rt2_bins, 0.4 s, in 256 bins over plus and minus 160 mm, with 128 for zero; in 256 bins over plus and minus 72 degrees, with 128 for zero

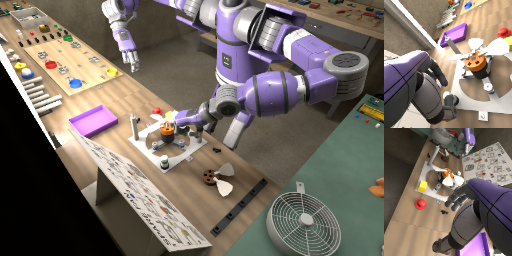R 362 -259 195, 0 0 -100, 28 96 0, 70, tips 15 4 125, 24 89 125, 6 89 125, -10 40 66. L 443 162 138, 6 -6 -100, -51 86 -8, 10, tips 17 -29 106, 18 -65 107, 6 -43 74, -10 -40 66. Base. Camera 841 566 727, -52 -49 -70, -72 70 4

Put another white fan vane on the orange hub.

0 128 128 128 128 128 128 69 128 128 128 128 128 128 128 128 128 128 128 128 125 175 128 128 129 157 228 128 128 128 128 128 128 128 128 128 128 128 128 128 128 128
